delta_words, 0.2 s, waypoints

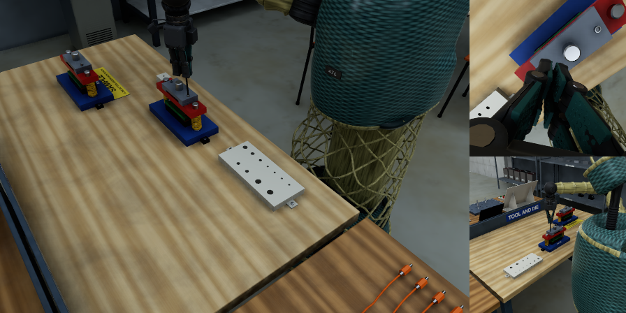R -147 599 1042, 0 100 0, 34 0 94, 4. Base. Camera 1632, 1 67 74, 100 -1 0

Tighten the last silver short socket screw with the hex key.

R right 0 tipaway 0 close 4
